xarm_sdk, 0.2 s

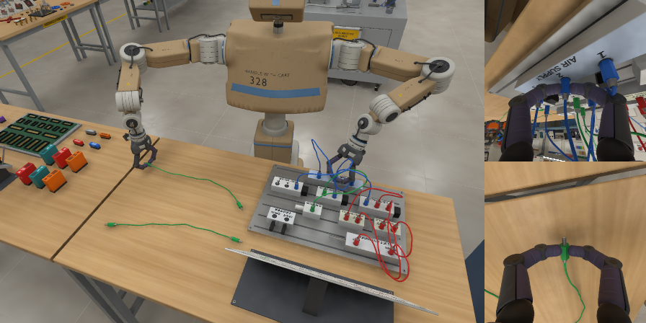R 370 -489 30, 0 0 -100, -94 35 0, 7, tips 0 -12 129, 0 11 129. L 365 259 52, 33 -35 -87, 70 71 -2, 7, tips 0 13 130, 0 -11 131. Base. Camera 1178 94 871, -72 -16 -68, -18 98 -4
right.set_servo_cartesian([370.1, -489.2, 30.4, 180.0, 0.2, -110.6])
right.set_gripper_position(44)
right.move_thumb(0.0, -12.4, 128.7)
right.move_index(0.0, 10.8, 129.1)
left.set_servo_cartesian([364.9, 258.7, 52.0, -178.6, 29.0, 136.1])
left.set_gripper_position(49)
left.move_thumb(0.0, 12.6, 129.8)
left.move_index(0.0, -11.2, 130.8)
base.move(0.0, 0.0, 0.0)

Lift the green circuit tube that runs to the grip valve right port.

right.set_servo_cartesian([369.6, -489.3, 50.7, 179.9, 0.2, -111.1])
right.set_gripper_position(0)
right.move_thumb(0.0, 1.4, 120.0)
right.move_index(0.0, -10.5, 115.0)
left.set_servo_cartesian([364.5, 258.7, 51.8, -178.3, 29.1, 136.3])
left.set_gripper_position(0)
left.move_thumb(0.0, 3.1, 122.3)
left.move_index(0.0, 5.8, 118.3)
